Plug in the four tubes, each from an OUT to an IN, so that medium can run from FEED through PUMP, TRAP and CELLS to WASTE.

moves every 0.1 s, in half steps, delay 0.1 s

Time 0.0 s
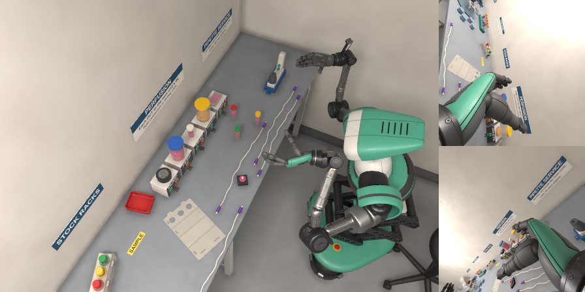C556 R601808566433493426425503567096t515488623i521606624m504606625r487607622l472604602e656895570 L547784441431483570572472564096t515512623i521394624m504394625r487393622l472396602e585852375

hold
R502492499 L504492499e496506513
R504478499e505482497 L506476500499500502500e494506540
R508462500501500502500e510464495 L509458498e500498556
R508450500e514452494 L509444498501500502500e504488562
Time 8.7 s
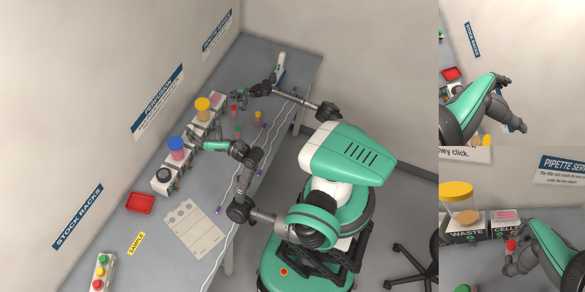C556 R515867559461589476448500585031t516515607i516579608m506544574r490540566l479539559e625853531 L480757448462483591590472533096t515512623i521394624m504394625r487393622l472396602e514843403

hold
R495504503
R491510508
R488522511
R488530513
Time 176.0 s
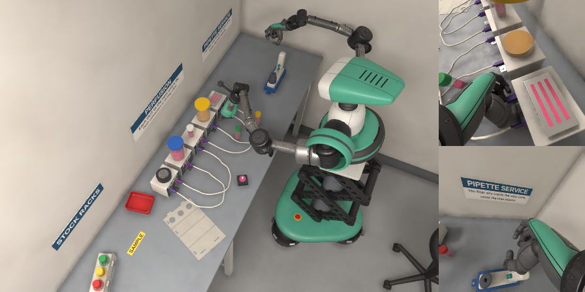C556 R564830635469593478441500581016t517525606i517569607m507543574r490540566l478539559e673816619 L497888563481586547541464583016t517475607i517431608m507457573r490459562l479461558e540839481

L534442477499506502500r500500502e483482468
L542422477496514505500r500500502e481472467
L545410489495522509500e482466476
L546410501494530513500t500503500i500498500e488464490
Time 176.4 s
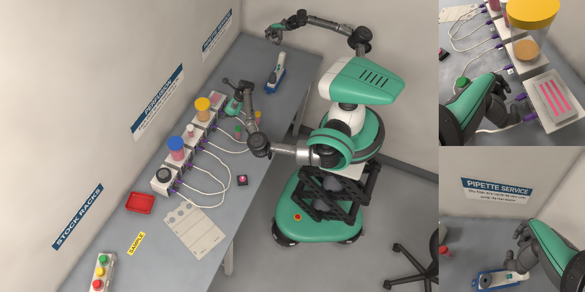C556 R564830635469593478441500581016t517525606i517569607m507543574r490540566l478539559e674815619 L504877559482586547546465582016t517475607i517431608m507457574r490459565l478461559e537836475

L542414519492534514500t499509500i499492500e494460507
L541420531492534514500t499510501i499491500e500458521
L541436546492532514500i499493500e507462533
L539446558493532515500e512452537
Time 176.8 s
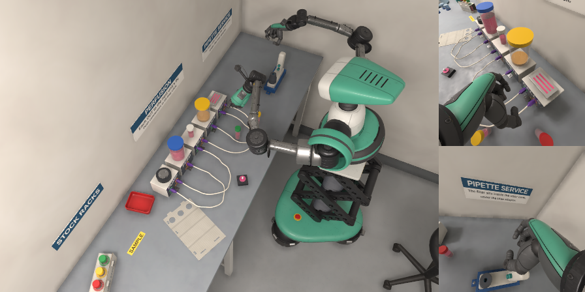C556 R564830635470593478441500581016t517525606i517569607m507543574r490540566l478539559e673816619 L513859562484587546566475571027t516482607i516424608m507457574r490459565l478461559e535828476

L537468565493532515500e516452543
L533484571492534514500e521464542
L529508571492534514500e524488545
L525528570493534515500e523502540
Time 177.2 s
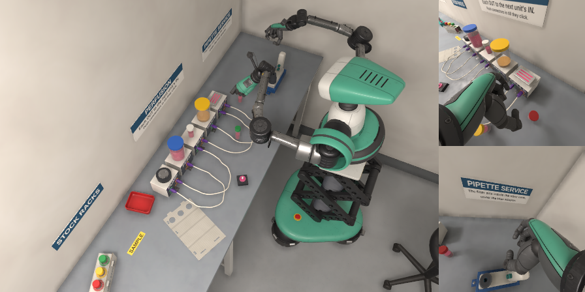C556 R564830635470593478441500581016t517525606i517569607m507543574r490540566l478539559e673815619 L520852575486588545583486554031t516485608i516421608m507457574r490459565l478461559e539819484

L519554562493532515500e520516531
L514570550494532513500
L509568532497524510500
L504556514500512506500
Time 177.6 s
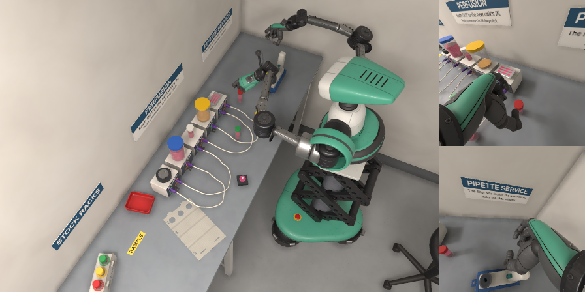C556 R564830635470593478441500581016t517525606i517569607m507543574r490540566l478539559e674815619 L524861588487589543594497534031t516485608i516421608m507457574r490459565l478461559e543821492

L501532502501504502500
L500512500500502500500
hold
hold
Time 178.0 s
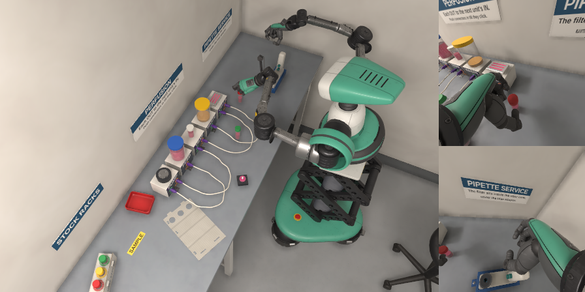C556 R564830635469593478441500581016t517525606i517569607m507543574r490540566l478539559e674815619 L525869590487589544596500528031t516485608i516421608m507457574r490459565l478461559e544825492

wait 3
L494504500
L490510499
L487520500
L487528500502500501500
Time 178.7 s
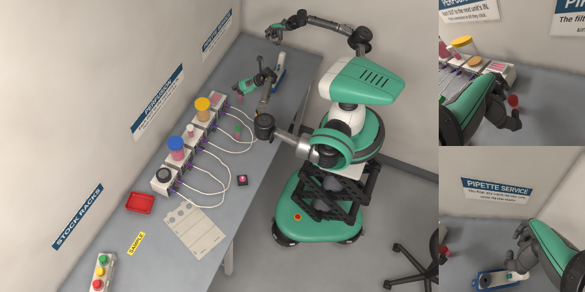C556 R564830635469593478441500581016t517525606i517569607m507543574r490540566l478539559e674815619 L524870590487589543596500528031t516485608i516421608m507457574r490459565l478461559e544826492

L492534500
L494534498t500498499i500503500
L498530499t501492499i501508500
L500520500t501489499i501511500
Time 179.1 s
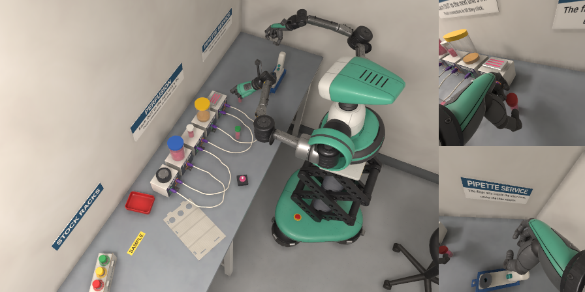C556 R564830635469593478441500581016t517525606i517569607m507543574r490540566l478539559e674815619 L522877590487589544596500528031t516485607i516422608m507457574r490459565l478461559e544829492

L500510500t501488499i501511499
Lt499500499i500501499
Lt500500499i501502498m500500498r500500498l501499498
Lt501497498i501504497m500500497r500500497
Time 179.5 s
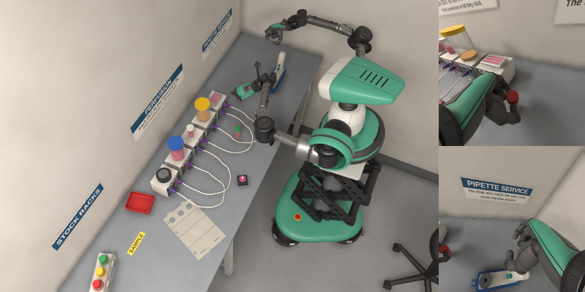C556 R564830635469593478441500581016t517525606i517569607m507543574r490540566l478539559e674815619 L521879590487589544596500528015t517474606i517432608m507457574r490459565l478461559e544831492

Lt501494498i501507498m500500497l501499497
Lt501493499i501506499m500500497r500500497
Lt500493499i501507499m500500497r500500497l500500498
Lt500493498i501507498m500500497l500500498
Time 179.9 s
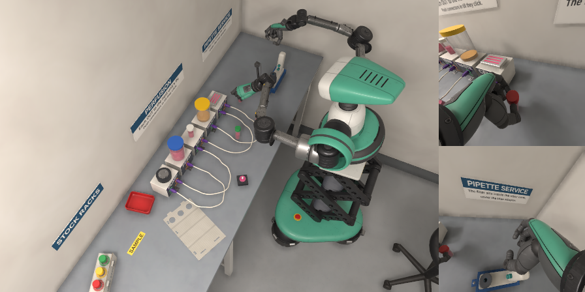C556 R564830635469593478441500581016t517525606i517569607m507543574r490540566l478539559e674815619 L521879590487589544596500528014t517474606i518434607m507457570r490459562l479460556e544831492

Lt500492497i501508497m500500497r500500497l500500498
Lm500500497l500499498
Lt500494498i501506498
Lt500498499i500502499m500500501r500500501l500500501
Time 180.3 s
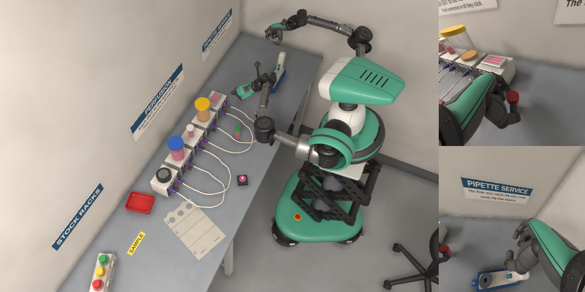C556 R564830635469593478441500581016t517525606i517569607m507543574r490540566l478539559e674815619 L521879590487589544596500528014t517473606i517434607m507457566r490459559l478459554e544831492

Lt500501500i500499500m500500502
Lt500502500
Lt500503500i500498500
Lt500503500i500498500
Lt499504500i499496500
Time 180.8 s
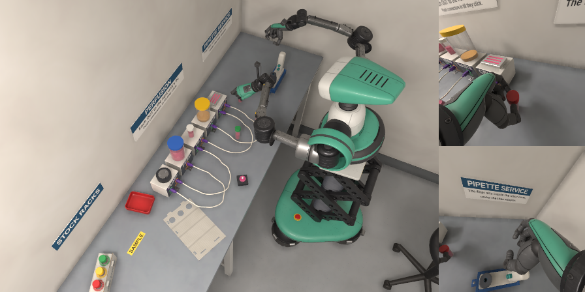C556 R564830635469593478441500581016t517525606i517569607m507543574r490540566l478539559e674815619 L521879590487589544596500528016t517475606i517432608m507457568r490459560l478460555e544831492

Li499496500m500500503r500500502l500500502
Lm500500505r500500504
Lm500500505r500500504
L500502500498500499500r500500502l500500502
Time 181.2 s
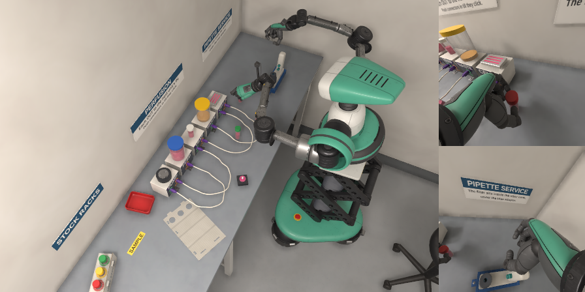C556 R564830635469593478441500581016t517525606i517569607m507543574r490540566l478539559e674815619 L521879590487589544596500528022t516479606i517428608m507457570r490459562l478460556e544831492

L496516501492498498500m500500502r500500502
L489532501487498496500
L485544502483500495500r500500502l501500501
L485542502483500495500
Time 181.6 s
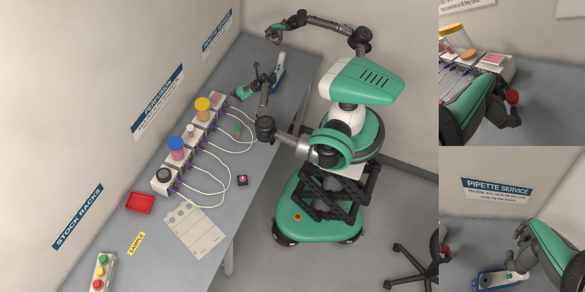C556 R564830635469593478441500581016t517525606i517569607m507543574r490540566l478539559e674815619 L520883590488591539596500529022t516479606i517427608m507457574r490459565l478460558e546832494

L490528499
Ll500501501
hold
hold
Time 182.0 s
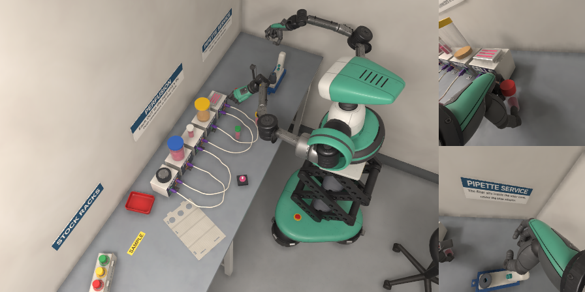C556 R564830635470593478441500581016t517525606i517569607m507543574r490540566l478539559e674815619 L518889590491594532596500529022t516479606i517427608m507457574r490459566l479460559e549834497

hold
hold
hold
hold
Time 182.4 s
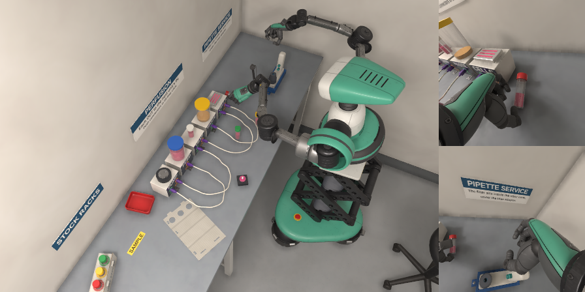C556 R564830635469593478441500581016t517525606i517569607m507543574r490540566l478539559e674815619 L518889590491594532596500529022t516479606i517427608m507457574r490459566l478461560e549834497

hold
hold
hold
hold
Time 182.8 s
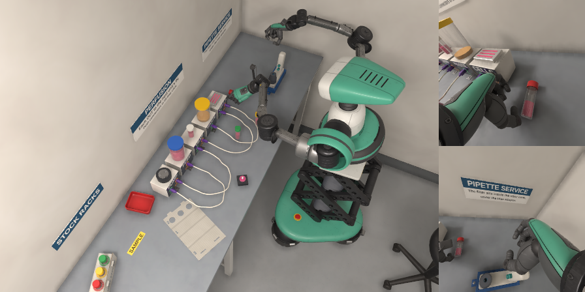C556 R564830635469593478441500581016t517525606i517569607m507543574r490540566l478539559e674815619 L518889590491594532596500529022t516479606i517427608m507457574r490459566l478461560e549834497

hold
hold
hold
hold
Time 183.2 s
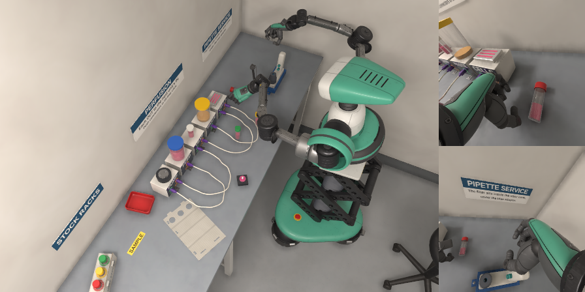C556 R564830635469593478441500581016t517525606i517569607m507543574r490540566l478539559e674815619 L518889590491594532596500529022t516479606i517427608m507457574r490460566l478461560e549834497

hold
hold
hold
hold
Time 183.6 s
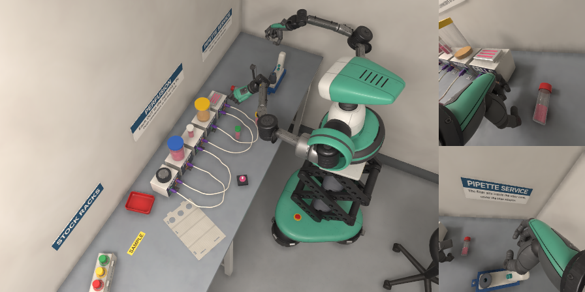C556 R564830635469593478441500581016t517525606i517569607m507543574r490540566l478539559e674815619 L518889590491594532596500529022t516479606i517427608m507457574r490459566l478461560e549834497

hold
hold
L501496498
L503478497
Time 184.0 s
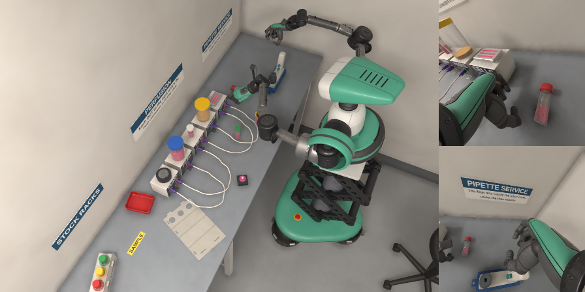C556 R564830635469593478441500581016t517525606i517569607m507543574r490540566l478539559e674815619 L518889590491594532596500529022t516479606i517427608m507457574r490459566l478461560e549834497

L504452495
L505424485e478462483
L506404473500502500500e469452470
L503398457500508500500e461452451
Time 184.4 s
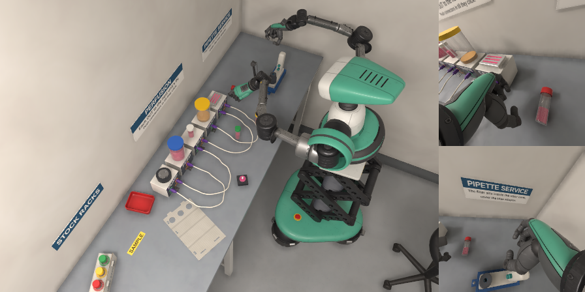C556 R564830635469593478441500581016t517525606i517569607m507543574r490540566l478539559e674815619 L519880589490594533596500529022t516479606i517427608m507457574r490459566l478461560e546830495

R497500497t500497500i500503500 L498402445500514500500
R483506487501506496500t499492500i499508500 L491410433500516500500
R466512475502512494500 L485418425501514498500
R444522462500522492500 L478428414501514498500
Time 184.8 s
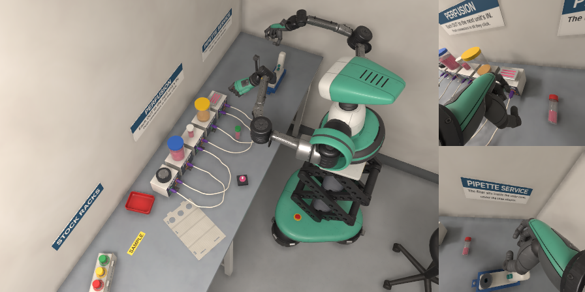C556 R563830634470593478442500581021t517522606i517572607m507543574r490540566l478539559e672815620 L519860578492594534598500521022t516479606i517427608m507457574r490459566l478461560e538821482

R428532453501528490500 L473438408500514500500e469474401
R422536447501532490500 L470444405500512500500e477476397
R426540448503534489500 L467450402501510498500e486484395
R431542452503534489500 L465456400501510498500e493492391
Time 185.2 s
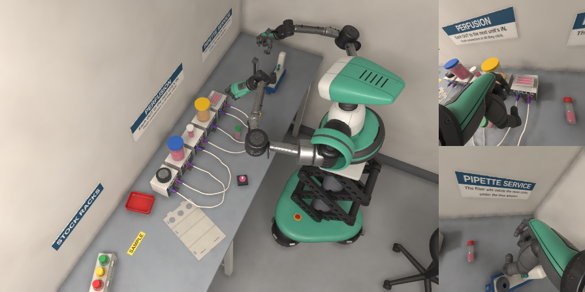C556 R549837625473595484458504591028t516517606i516577607m507543574r490540566l478539559e655815621 L514846560495593535599500512022t516479606i517427608m507457574r490459566l478461560e532816462

R436548456503534489500 L464464399500510500500e501496392
R441552459501534490500 L460470398500508500500e509498394
R444554462501534490500 L457472399500508500500
R450558466502534488500 L457476399501508498500
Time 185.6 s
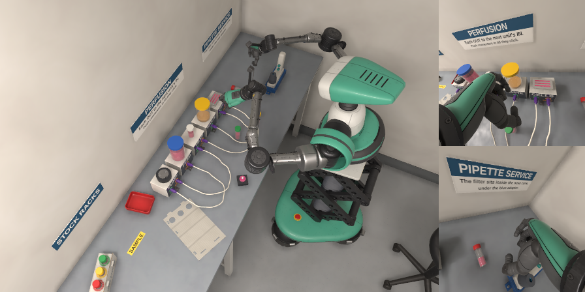C556 R536846616478597491482505598028t516517606i516577607m507543574r490540566l478539559e633815617 L507838539498593537600500505022t516479606i517427608m507457574r490459566l478461560e532815440

R455560470503534489500e415508456 L457480399501506498500
R462562474503534489500 L455482399500506500500
R467564478503532489500 L453484398500506500500
R472568481501532490500 L453486400500506500500
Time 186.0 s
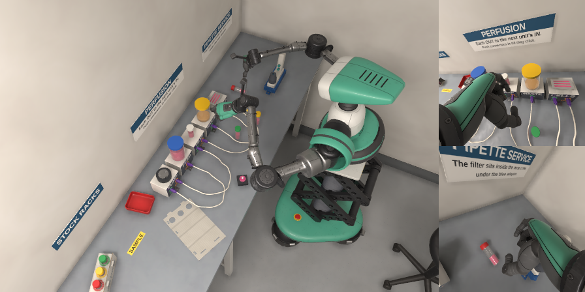C556 R527859610485599497507504600028t516517606i516577607m507543574r490540566l478539559e615818608 L498834518500593537600500500022t516479606i517427608m507457574r490459566l478461560e538816420

R475572484501534490500 L451490400500506500500
R481576488502534488500 L451490400500506500500e546496437
R486576492501532490500 L452492402
R493564496502524492500 L462494420500504500500
